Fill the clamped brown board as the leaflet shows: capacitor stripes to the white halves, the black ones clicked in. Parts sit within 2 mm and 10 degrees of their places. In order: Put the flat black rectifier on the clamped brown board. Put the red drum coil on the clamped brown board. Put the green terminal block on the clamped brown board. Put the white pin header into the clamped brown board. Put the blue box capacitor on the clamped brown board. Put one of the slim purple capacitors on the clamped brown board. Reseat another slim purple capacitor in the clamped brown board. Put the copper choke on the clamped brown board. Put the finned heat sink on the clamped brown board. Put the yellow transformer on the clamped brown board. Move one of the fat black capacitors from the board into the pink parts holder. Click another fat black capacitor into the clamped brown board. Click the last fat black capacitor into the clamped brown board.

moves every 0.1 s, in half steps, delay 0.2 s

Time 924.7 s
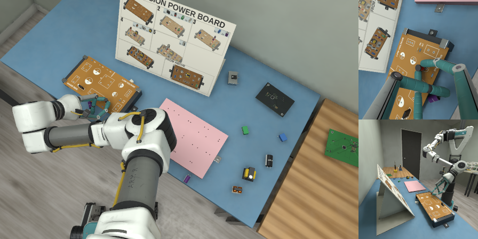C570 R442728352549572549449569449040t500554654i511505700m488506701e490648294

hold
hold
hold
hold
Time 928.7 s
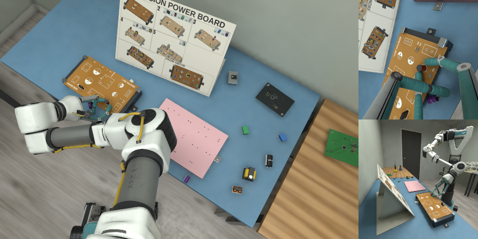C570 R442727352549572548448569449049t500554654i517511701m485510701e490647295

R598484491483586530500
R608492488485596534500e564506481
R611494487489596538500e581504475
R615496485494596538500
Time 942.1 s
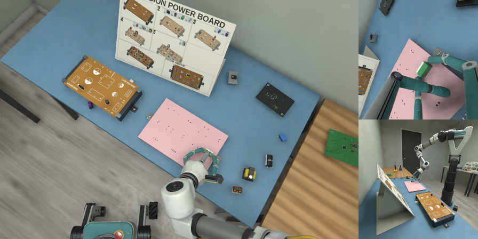C570 R535733306542569559461572443061t500554654i525514700m475514699e567631226

R492442511472582534500
R493464508474586539500
R494480510480588543500
R497488508486588544500
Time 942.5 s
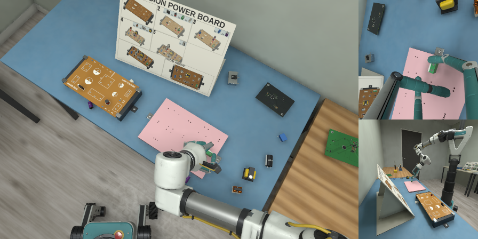C570 R536723307547583529429556457061t500554654i525514700m475514699e566630234

R499492507493588546500
R500498504498588547500
R503508501505588547500
R504522500513588545500
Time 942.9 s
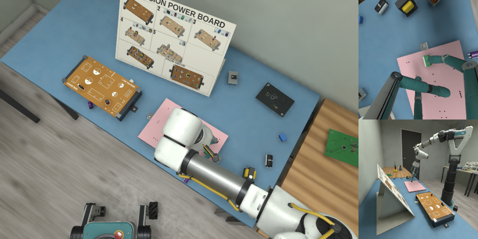C570 R534722307531595501405531500061t500554654i525514700m475514699e567628236

R504534498515582541500
R502526499513558527500
R501514497
R497502499
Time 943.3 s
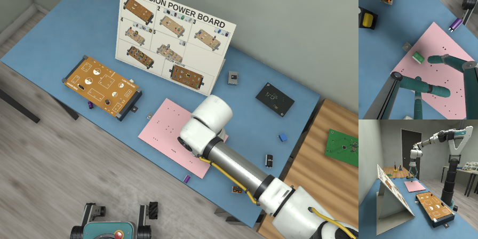C570 R533727307504600498413504549061t500554654i525514700m475514699e570622231

hold
hold
Ri492496500m508496500
hold
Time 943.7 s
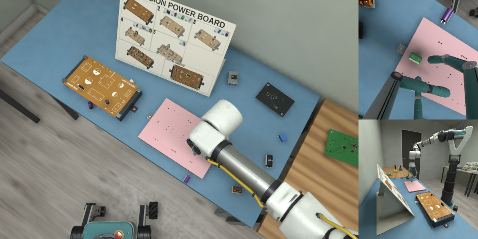C570 R533728307501600500417500556061t500554654i525514700m475514699e570621230

hold
hold
hold
hold
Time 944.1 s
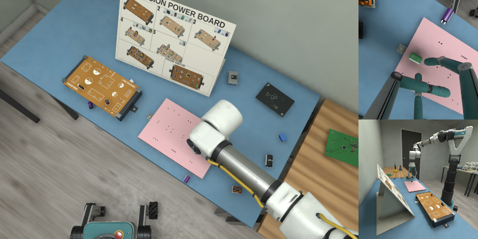C570 R533728307501600500417500555050t500554654i517510700m483510699e570621230

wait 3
R507526492501500502500
R515550486501502502500
R517558485501502502500
R513544489
R505526493
hold
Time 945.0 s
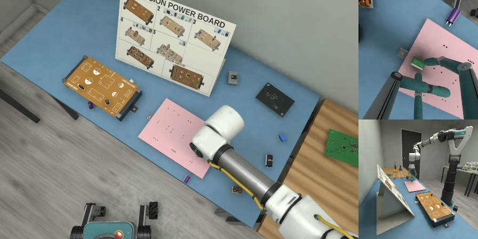C570 R536736305499600500417499556050t500554654i517510700m483510699e570624229

hold
hold
hold
Ri497498501m502499501
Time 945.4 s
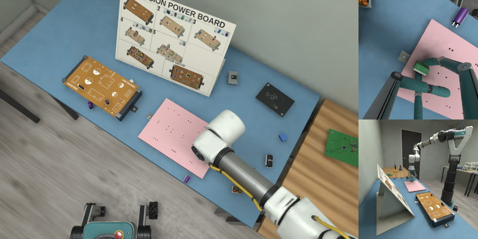C570 R536738305499600501417499556050t500554654i517510700m483510699e569624229

hold
Ri497498500
Ri495497499m503498500
Rm504498500
Ri496498499
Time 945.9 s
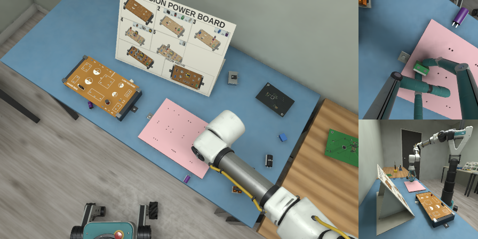C570 R536738305499600501417499556045t500554654i513508700m485509700e569624229

Ri495498499m504498499
Rm505497498
Ri495499499m506497498
Ri494499498
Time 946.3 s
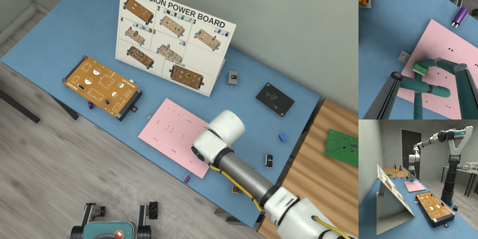C570 R536738305499600501417499556042t500554654i512506700m486507700e569624229

Ri493500498m506499498
Ri492500498m507499498
hold
R499496498
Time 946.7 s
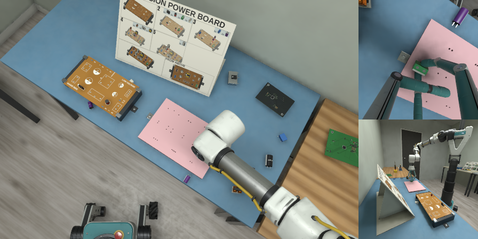C570 R536738305499600501417499556042t500554654i512506700m487507700e569624229

R499490498
R499482498
R497472499
R497468499
R497466499
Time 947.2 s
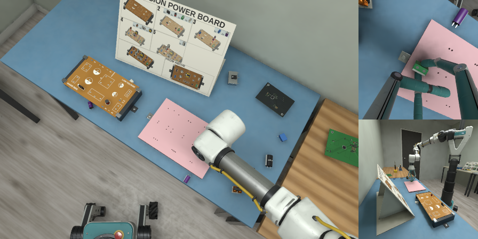C570 R536737305499600501417499556042t500554654i512506700m487507700e570623229

R499468498
R499476498
hold
hold
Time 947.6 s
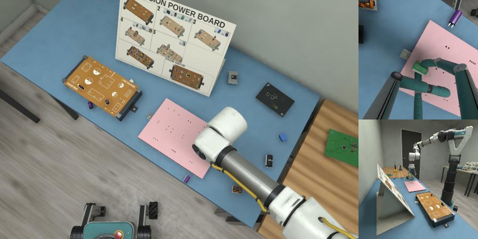C570 R536732305500600501417499556042t500554654i512506700m487507700e571620228

hold
R465468515500516500500
R431444531500534500500
R396444547499552498500e474552548
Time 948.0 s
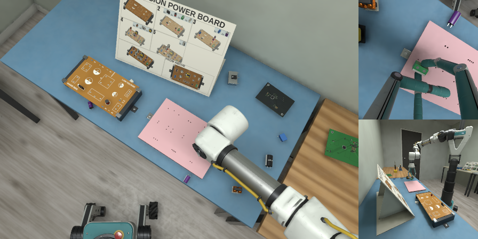C570 R536731305500600501418499557042t500554654i512506700m487507700e571620229

R380464555499560498500
R371484559497566499500
R368492563497568499500
R368496563497568499500
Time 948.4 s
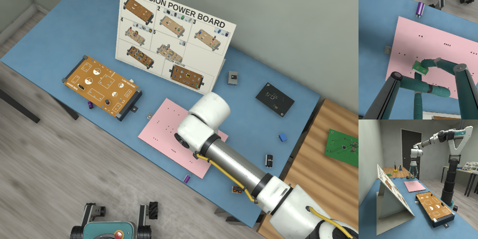C570 R519723313500600500438500579042t500554654i512506700m487507700e564632239

R368496563499568498500
R369498560499568498500
R367498561499568498500
R369498560499568498500
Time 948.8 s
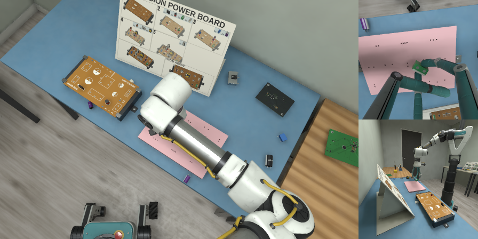C570 R496723324500600499475502597042t500554654i512506700m487507700e548649254

R368496563499568498500
R369496560499568498500
R369498560500568500500
R375508558500564500500e382524559
